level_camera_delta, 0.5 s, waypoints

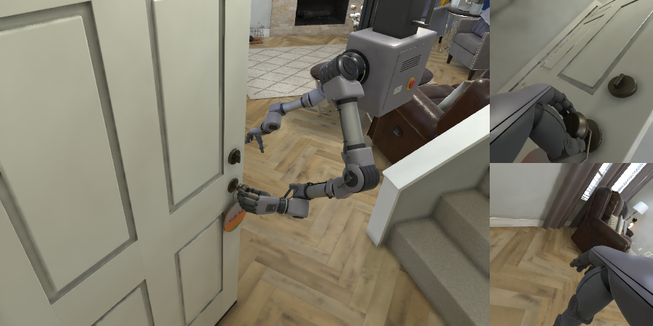R 99 1094 1642, 0 100 0, -66 0 75, 96, tips 15 -12 123, 26 105 124, 5 106 125, -16 106 122, -40 102 103. L 38 930 1077, -81 1 59, 56 33 76, 42, tips 15 -18 124, 23 -76 125, 5 -75 126, -13 -68 122, -33 -69 109. Base. Camera 1820, 2 59 80, 100 -4 0

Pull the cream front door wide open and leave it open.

R499499501500500500500 L498499501500500500485t506457483i498527492m500517495r500499500l500500500 B465502485
